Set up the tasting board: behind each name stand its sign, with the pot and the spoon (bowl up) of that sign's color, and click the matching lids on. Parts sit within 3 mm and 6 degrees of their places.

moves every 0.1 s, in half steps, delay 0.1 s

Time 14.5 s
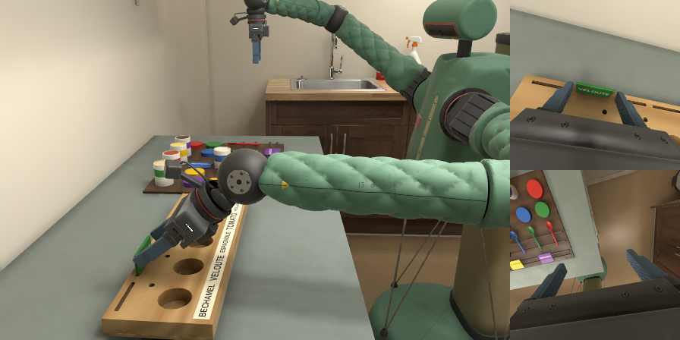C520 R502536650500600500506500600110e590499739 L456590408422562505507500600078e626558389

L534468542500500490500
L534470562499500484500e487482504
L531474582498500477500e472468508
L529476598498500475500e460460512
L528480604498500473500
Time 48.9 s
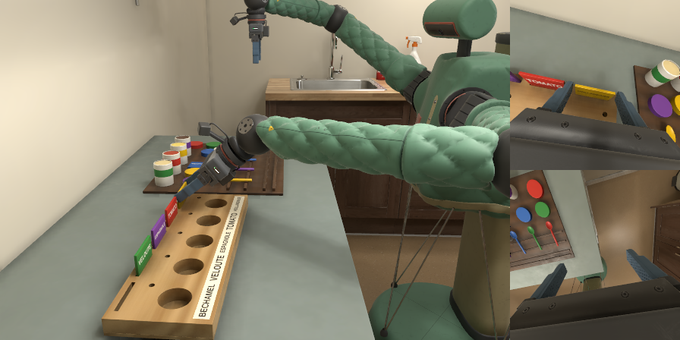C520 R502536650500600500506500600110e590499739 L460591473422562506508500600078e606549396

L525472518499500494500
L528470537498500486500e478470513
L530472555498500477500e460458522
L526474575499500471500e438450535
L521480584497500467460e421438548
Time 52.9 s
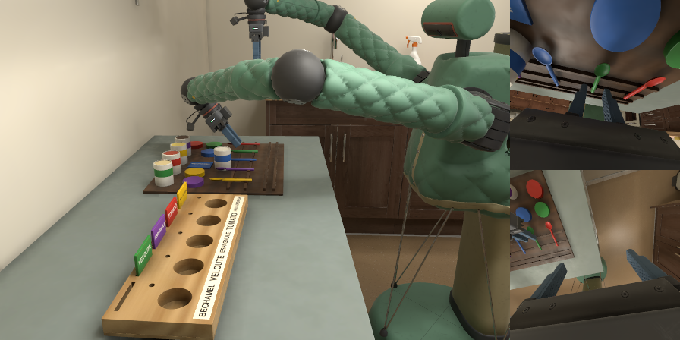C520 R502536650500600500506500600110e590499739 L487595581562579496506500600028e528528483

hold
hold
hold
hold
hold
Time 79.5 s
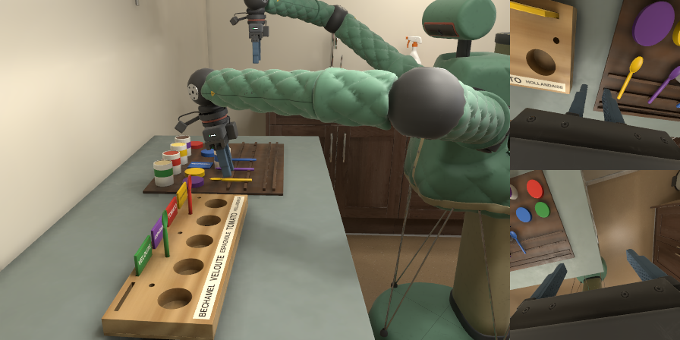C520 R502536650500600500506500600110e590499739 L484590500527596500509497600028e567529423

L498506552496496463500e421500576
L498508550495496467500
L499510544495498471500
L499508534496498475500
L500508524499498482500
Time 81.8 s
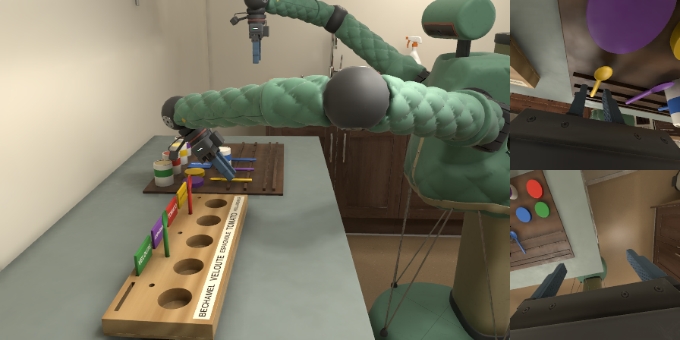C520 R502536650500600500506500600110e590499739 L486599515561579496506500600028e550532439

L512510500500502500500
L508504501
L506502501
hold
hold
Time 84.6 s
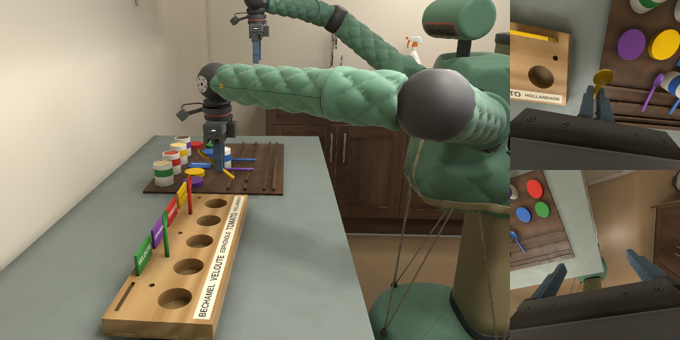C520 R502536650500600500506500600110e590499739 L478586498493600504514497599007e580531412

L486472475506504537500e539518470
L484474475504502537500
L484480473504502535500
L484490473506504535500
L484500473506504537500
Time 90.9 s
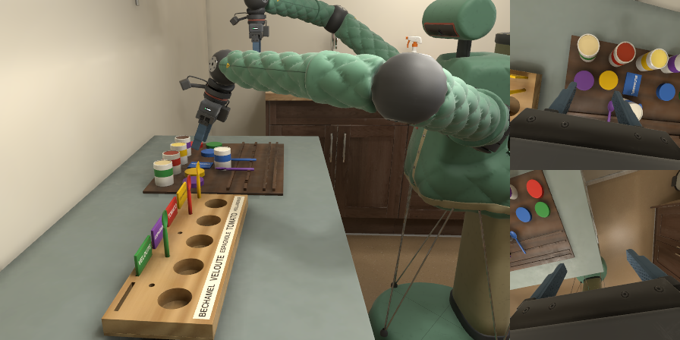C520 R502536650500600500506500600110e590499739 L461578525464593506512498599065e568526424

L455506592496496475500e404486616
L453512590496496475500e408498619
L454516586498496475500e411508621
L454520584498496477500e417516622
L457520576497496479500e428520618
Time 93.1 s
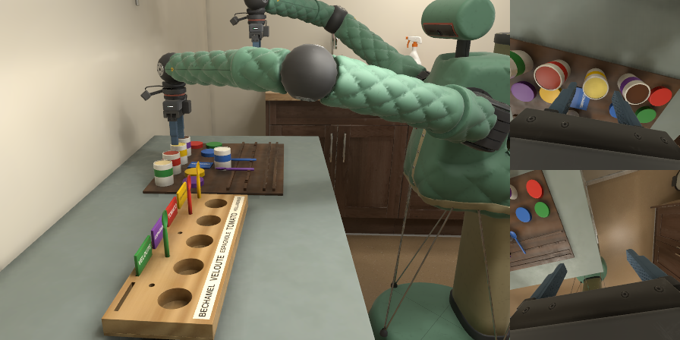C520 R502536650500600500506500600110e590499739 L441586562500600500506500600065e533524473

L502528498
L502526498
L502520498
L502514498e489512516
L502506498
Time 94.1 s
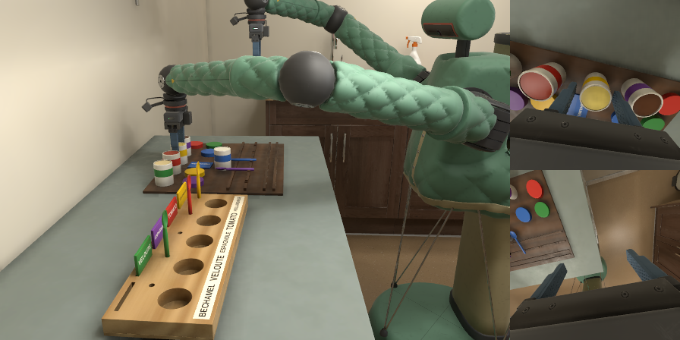C520 R502536650500600500506500600110e590499739 L441595562500600500506500600056e532528473

hold
L503494496
L503488496
L507476493
L516460488
L527440482
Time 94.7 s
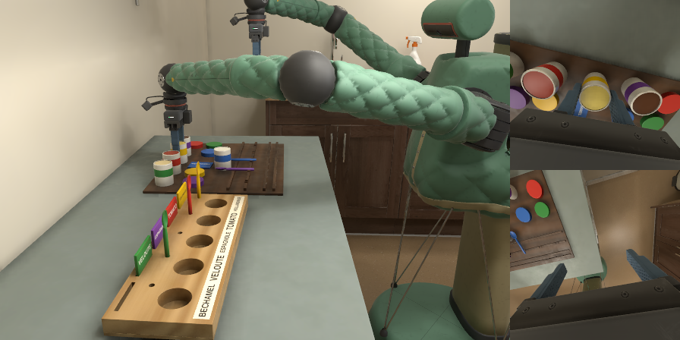C520 R502536650500600500506500600110e590499739 L441593561500600500506500600049e532527472

L539426474e517474481
L546418465e525468472
L549412461e527470468
L550418455e528476464
L547430447e531484458
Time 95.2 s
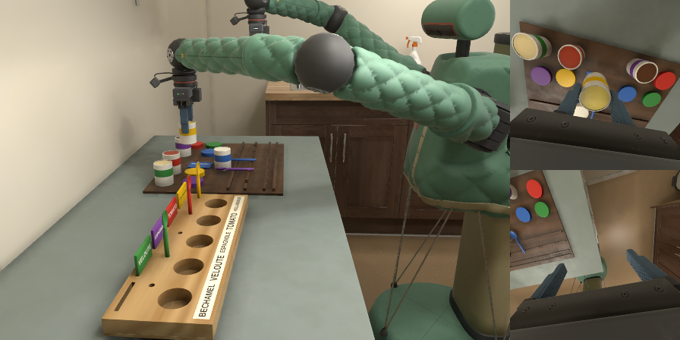C520 R502536650500600500506500600110e590499739 L453572553499600500506500600049e543516459

L541448432500502498500e532492454
L536464417e535502445
L534478404e538510439
L530486400e540516438
L529490397e540520440
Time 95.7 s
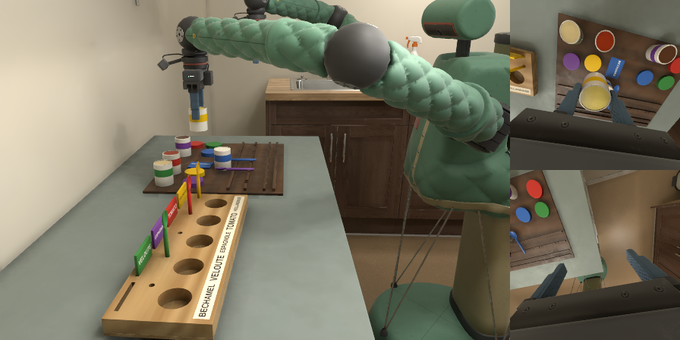C520 R502536650500600500506500600110e590499739 L463562531500600500506500600049e556515441

L529490397e542520442
L527488395e543520444
L528490399e543522448
L529490397e545524448
L529490397500502500500e544524452
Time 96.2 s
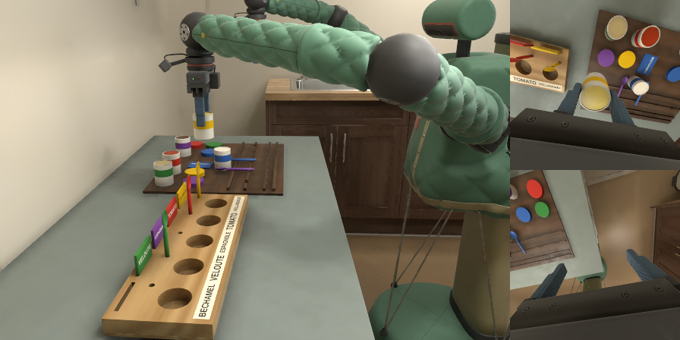C520 R502536650500600500506500600110e590499739 L470560503500600500507500600049e571520423

L528490399e544524456
L528494399e543524458
L524504413e536526465
L522520429e529528472
L516544450e517528481
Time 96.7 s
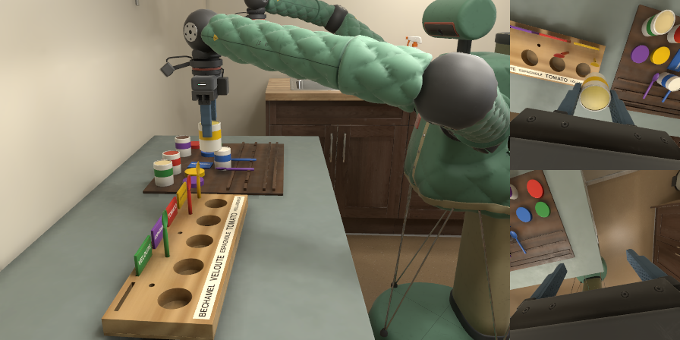C520 R502536650500600500506500600110e590499739 L477561477500600501507499600049e585528411

L509566471
L506580489
L504582499
L504572501e492522499
L502548502
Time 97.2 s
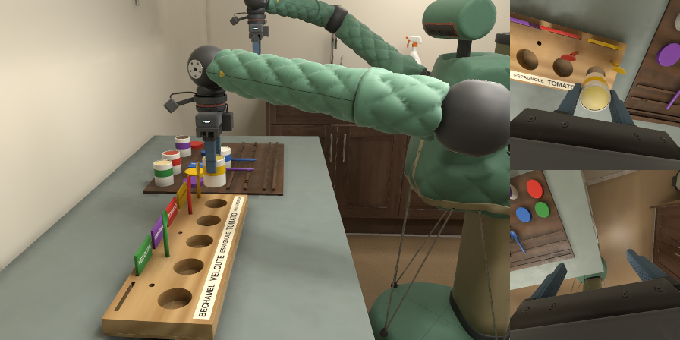C520 R502536650500600500506500600110e590499739 L478579471500600500507500600049e588535407

L502526502
L504512503
L502502502
hold
hold
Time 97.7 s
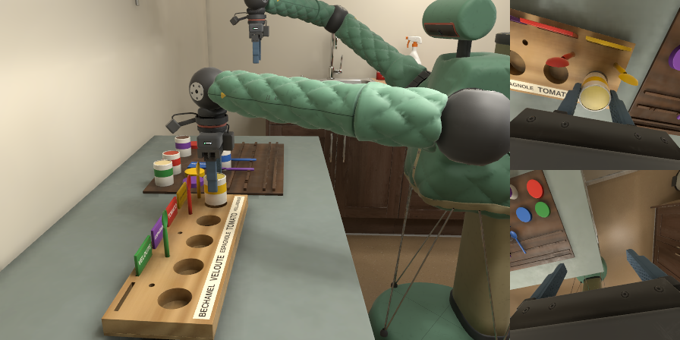C520 R502536650500600500506500600110e590499739 L478588471500600500507500600049e588537406

hold
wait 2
L503494505
L503494507
hold
hold
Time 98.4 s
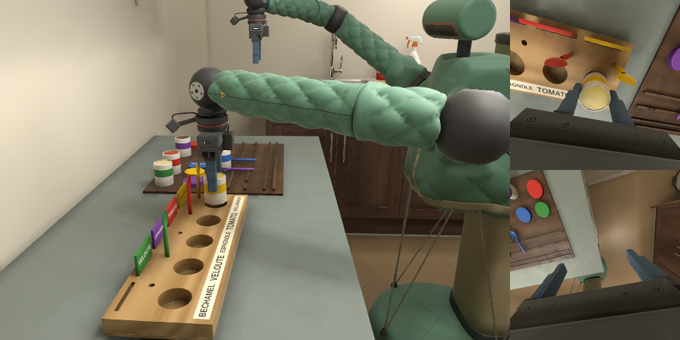C520 R502536650500600500506500600110e590499739 L478587471500600500507500600049e588537406

hold
L502498502
L502502502
L504506501
L504508501
L502512502
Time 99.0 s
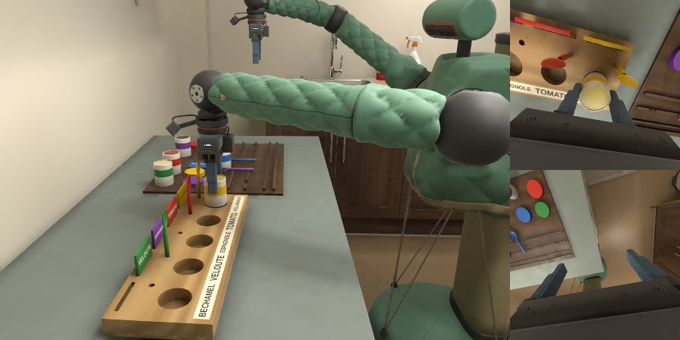C520 R502536650500600500506500600110e590499739 L479589471500600500507500600049e588538406

L502516502
L504518503
L504514501
L502506500
L502502502500502500515
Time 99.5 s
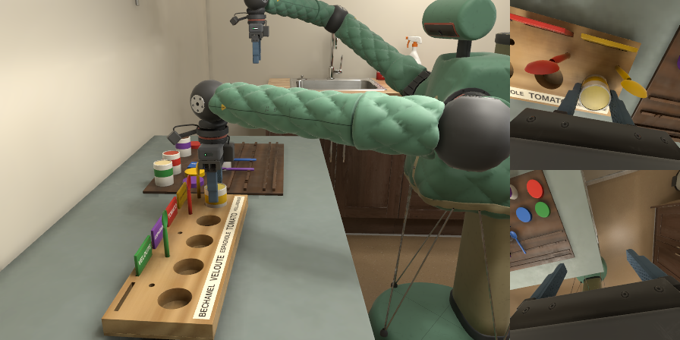C520 R502536650500600500506500600110e590499739 L479594471500600500507500600049e588540406

L502498502
hold
hold
hold
L502490500
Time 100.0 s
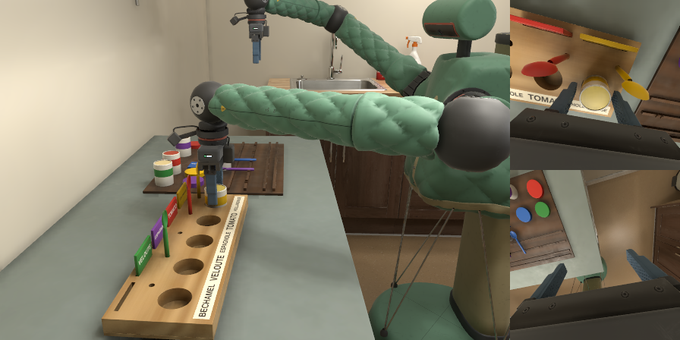C520 R502536650500600500506500600110e590499739 L479595471500600500508500600064e587540406

L502480502e489490508
L504462503500504500500e488482510
L504446503498508498500
L503430507497516493500
L502422512498524489513
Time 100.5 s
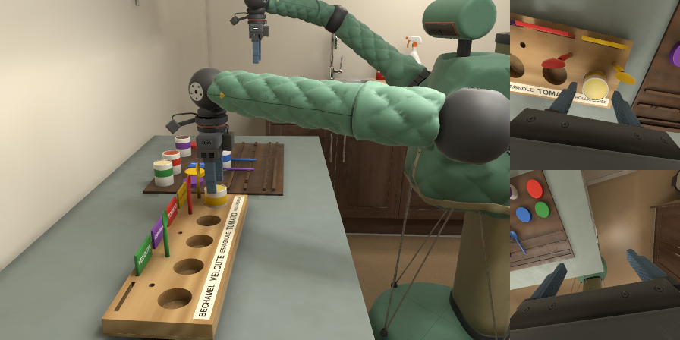C520 R502536650500600500506500600110e590499739 L479584472503600499515500599064e586536407

L498428528498528488500e455464537
L492440547496532487500e446458548
L487458569494534487500
L485474583494534487500
L481482592494534487500
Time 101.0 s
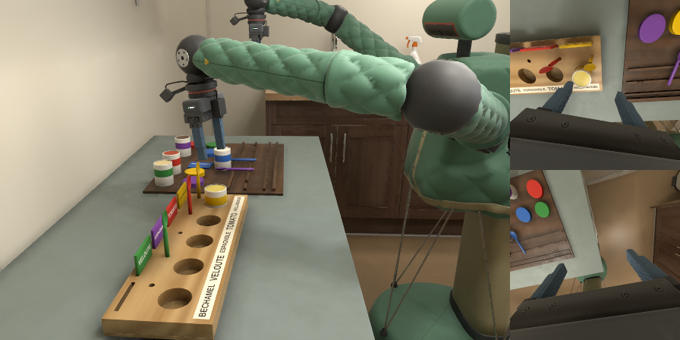C520 R502536650500600500506500600110e590499739 L476571486514599493544500590077e573526419

L481486592494534489500e422472579
L481486594492534489500e423470585
L480484596489534490500e424470591
L481486594489534490500e433454601
L481486594491534491500e439454604
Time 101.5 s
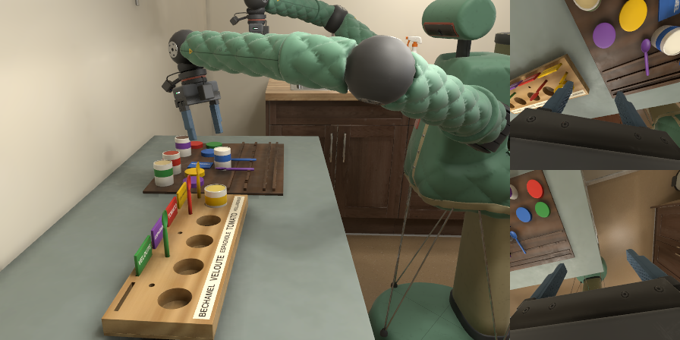C520 R502536650500600500506500600110e590499739 L469568511520596480570500571077e556516441

L479482594491534492500e442454610
L477484592489532492500e447454615
L477484592487534492500e447470615
L477486590487534494500e448488609
L480496584488534496500e454490606
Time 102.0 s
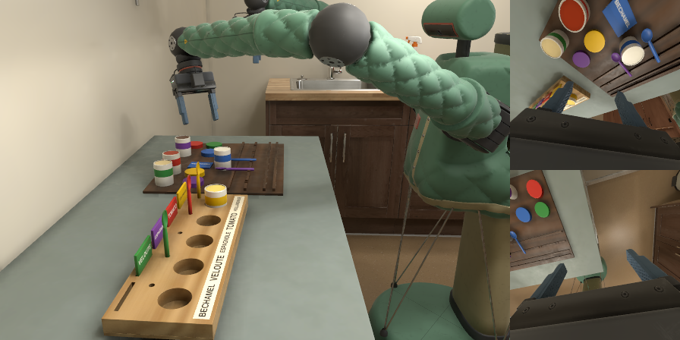C520 R502536650500600500506500600110e590499739 L463564537519591463589500545077e544505468

L482508574488534496500e467480606
L488528561487534496500e469492592
L494548550486534498500e468514572
L498572538488532498500e467530555
L499584530486534498500e466538549
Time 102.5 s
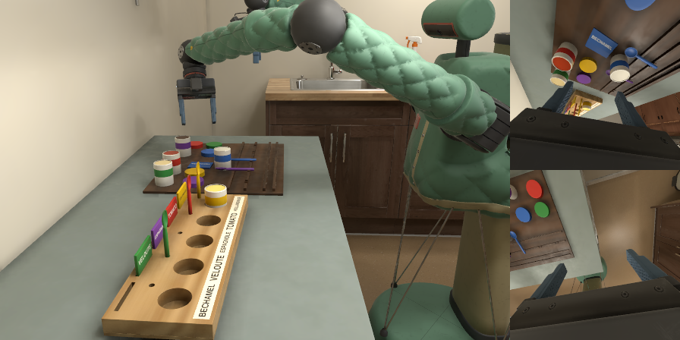C520 R502536650500600500506500600110e590499739 L459573553509585449599500517077e538501486

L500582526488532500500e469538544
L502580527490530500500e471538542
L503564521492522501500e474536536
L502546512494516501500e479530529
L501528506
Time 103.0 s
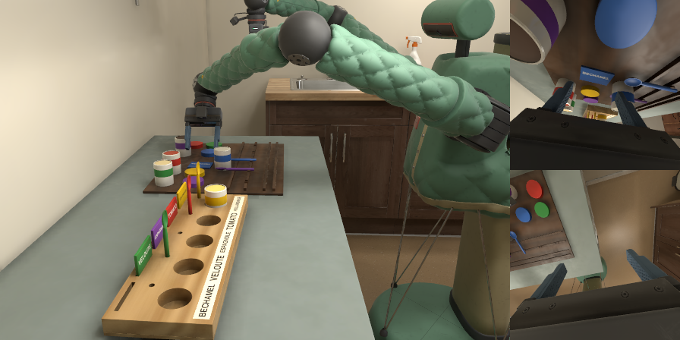C520 R502536650500600500506500600110e590499739 L459595560494579439600500490077e532509495

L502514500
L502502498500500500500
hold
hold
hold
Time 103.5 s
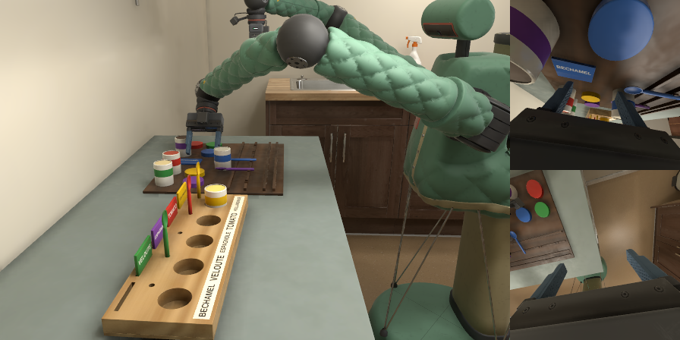C520 R502536650500600500506500600110e590499739 L459597561493579439599500489077e532510496

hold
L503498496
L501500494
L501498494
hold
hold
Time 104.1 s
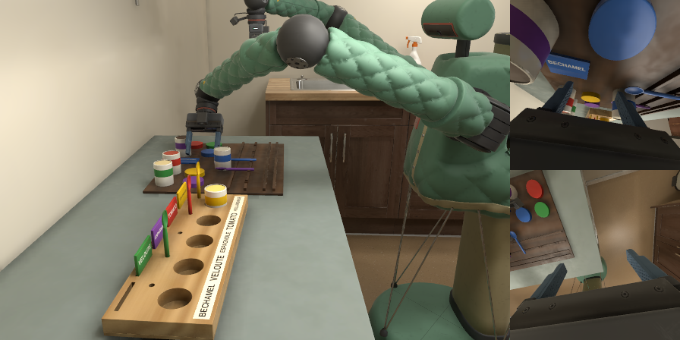C520 R502536650500600500506500600110e590499739 L459597560494579439599500489077e532510496

L502498498
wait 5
L503496496
L503492496
L503484496500498500500
L503474492502490500500
L504464488502484500500
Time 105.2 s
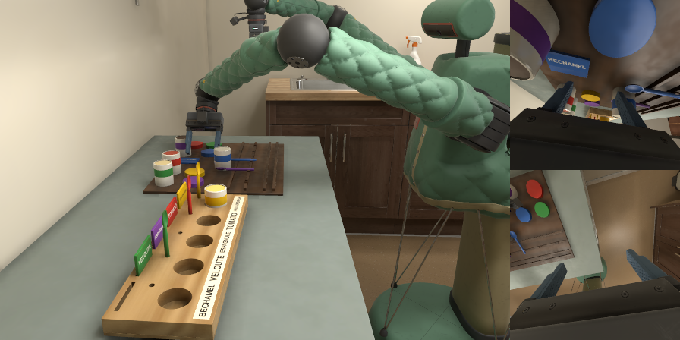C520 R502536650500600500506500600110e590499739 L459595560494579439600500491077e532509495

L505458483502476500500
L505452479504470501460e499498506
L504450476504466501460e501496504
L504450476504464501460
L504450476504464501460
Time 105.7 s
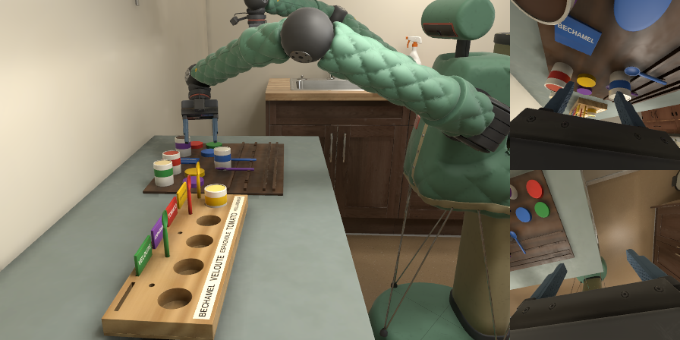C520 R502536650500600500506500600110e590499739 L460583555510581442599500517052e534506492

L504452476504464501476
L508456477504464501500e498502502
L512462478504464503500
L520472479504464503500
L528490478502464502500
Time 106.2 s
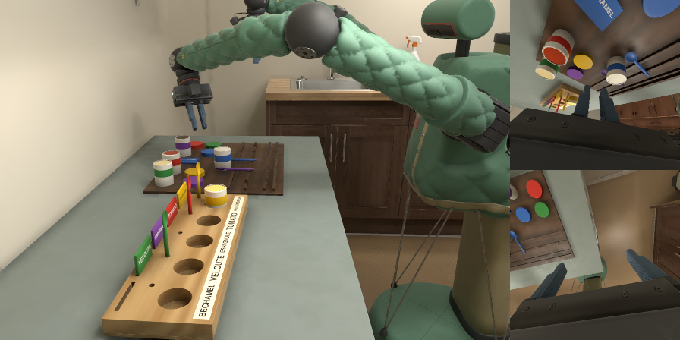C520 R502536650500600500506500600110e590499739 L461572549527583452587500550018e537504487

L534506477502464502500e502514476
L540516478504464503500e503514470
L544520477504464503500e506514462
L546520479504464503500e506516462
L546522479504464503500e508516461
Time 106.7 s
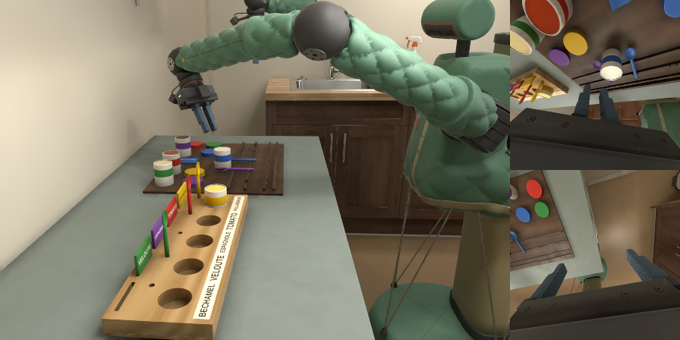C520 R502536650500600500506500600110e590499739 L470575544539585464568501574018e540504478

L544522479504464503500e508516461
L542520478502464502500e511514459
L542522478502464502500e513514459
L537526482504464503500
L531530487501464504500
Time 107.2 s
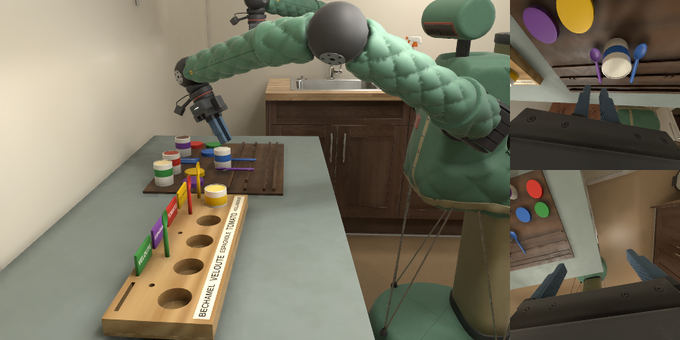C520 R502536650500600500506500600110e590499739 L482582539546586480539501592018e546505463

L522534491501466504500
L515538496502470502500e496538475
L508536499502476502500e487552478
L502528498500482502500e486544488
L502516500
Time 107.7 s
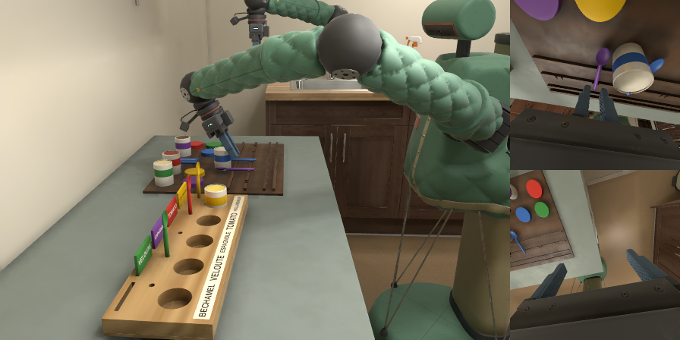C520 R502536650500600500506500600110e590499739 L487592537547588496508500600018e549513452

L502508500
L502500500502498500500
hold
L502498498500500500500
hold
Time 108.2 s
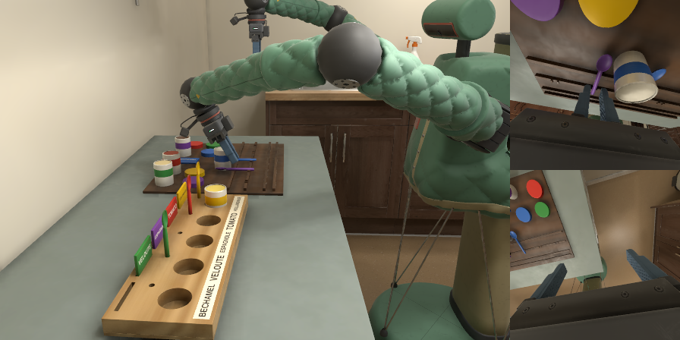C520 R502536650500600500506500600110e590499739 L487594537547588498505500600018e549514451

hold
hold
L502496500
L502496502
hold
hold
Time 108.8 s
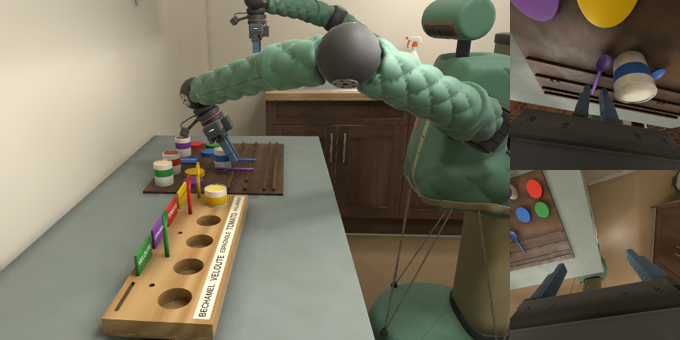C520 R502536650500600500506500600110e590499739 L486594537547588497505500600018e548514452

L502498498
hold
L506504499
L511512498
L514520498
L516524499
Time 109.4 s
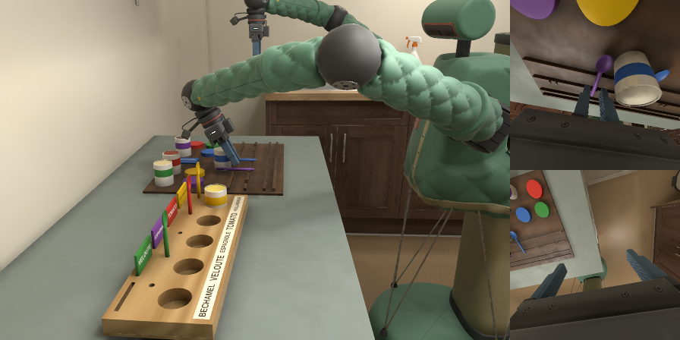C520 R502536650500600500506500600110e590499739 L488597537547588497505500600018e548515451

L514522498e491512505
L512516498
L508508499
L506504499
hold
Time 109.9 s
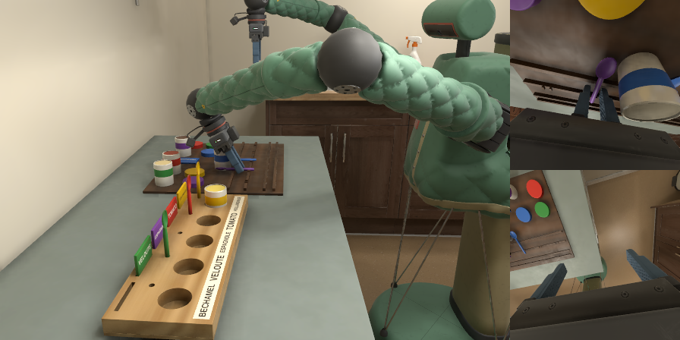C520 R502536650500600500506500600110e590499739 L490602537547588497505500600018e549517450

hold
L500496500500502502482
hold
L502498500500500500500
L502498498
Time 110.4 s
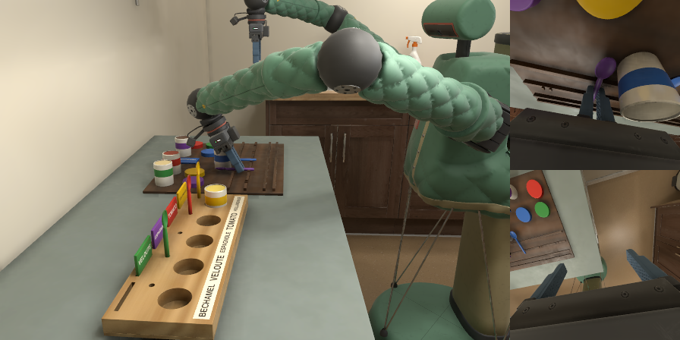C520 R502536650500600500506500600110e590499739 L490602537547588497506500600007e549517450

hold
L502494498
L503488494500500502500
L503480480501500508500
L504474464502502512500
L505468444505502521500e540492454
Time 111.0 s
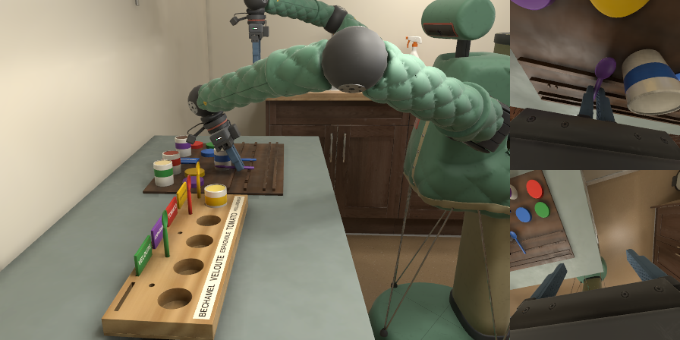C520 R502536650500600500506500600110e590499739 L490599534543590497506500600007e551516447

L502466425506502527500e554510430
L498464413505502533500e563534413
L493468408504504535500e566534418
L485466406504504535500e571524426
L478462407504504535500e569522434
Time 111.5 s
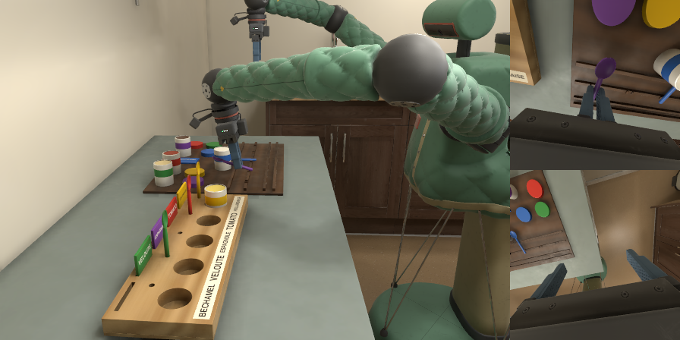C520 R502536650500600500506500600110e590499739 L489591512516599501510497600007e568519426

L472462410504502537500e564528441
L470460412504502537500e564528445
L470460412504504535500e563532449
L468458410504504537500e562536453
L468460412504502537500e559536459
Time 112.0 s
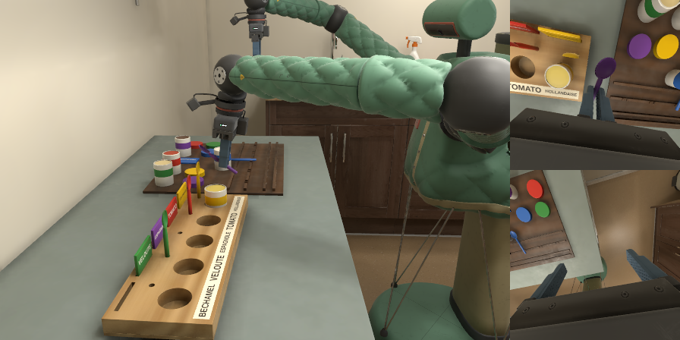C520 R502536650500600500506500600110e590499739 L480580485479598506514496599007e593528406

L468456410506502537500e559540461
L470456412506504535500e552546466
L470458412504504537500e551544470
L469460414504502537500e549542473
L471464416504502537500e549544475
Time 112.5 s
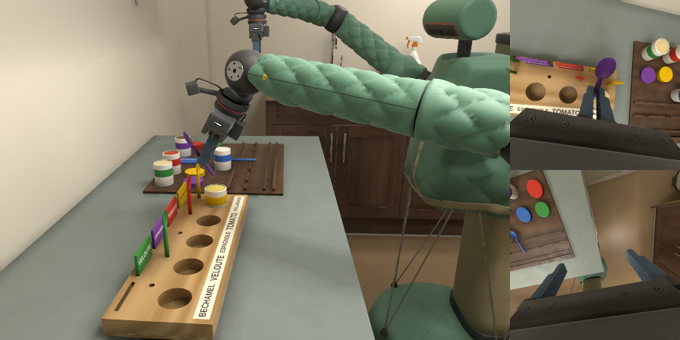C520 R502536650500600500506500600110e590499739 L471569460448584513518497598007e611541395

L476484423504502537500e546544479
L479506430506502537500
L483534443506504535500
L486556451504504535500
L490564460505502533500
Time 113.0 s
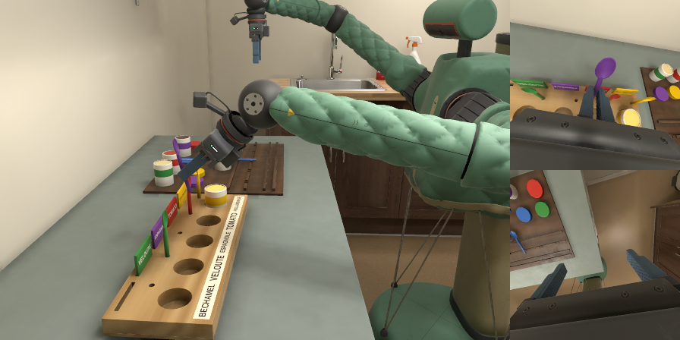C520 R502536650500600500506500600110e590499739 L465575442423562518522499598007e626556389

L493562468503502529500
L495548479503502521500
L498532488502502514500
L501516494
L502506500
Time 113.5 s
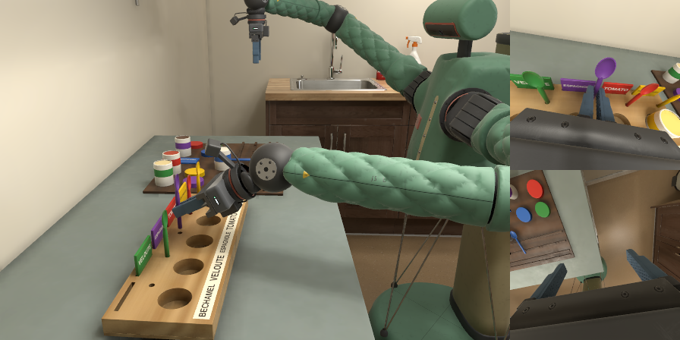C520 R502536650500600500506500600110e590499739 L463587436414547521524500597007e632563388

hold
hold
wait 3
L501494504
hold
hold
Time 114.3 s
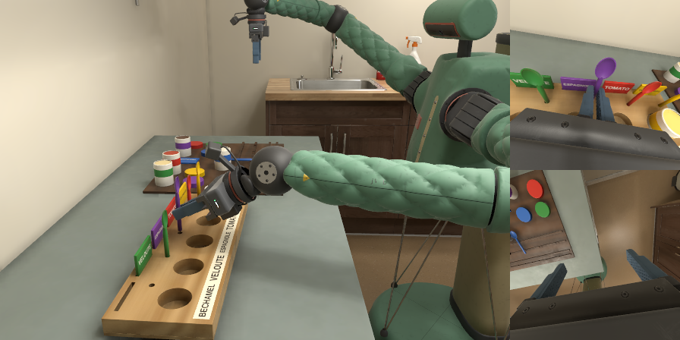C520 R502536650500600500506500600110e590499739 L463588436414547521524500597007e632562388

L504496503
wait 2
L500492502
L497488504
L495490505
L491496505
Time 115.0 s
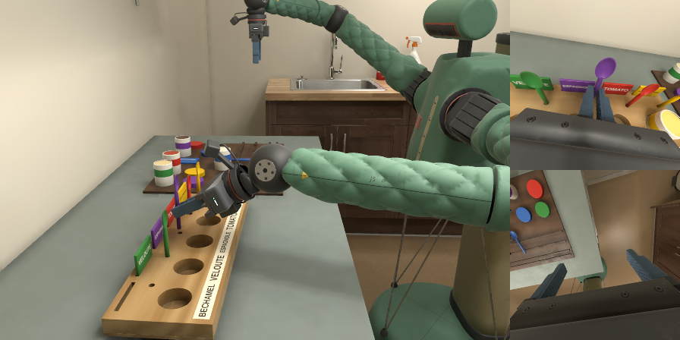C520 R502536650500600500506500600110e590499739 L462587436414547521524500597007e631562388

L487502504500500498500
L489504504
L493504503
L500502502
hold
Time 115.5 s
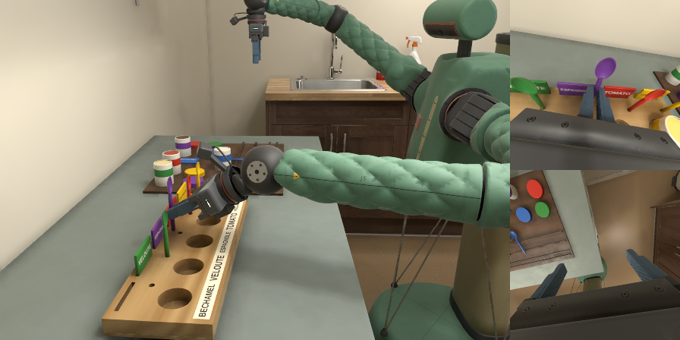C520 R502536650500600500506500600110e590499739 L460588437415548521524500597007e628560389

hold
hold
L501490504
L499484504500500502500
L493476505501500506500
L489472504502500511500
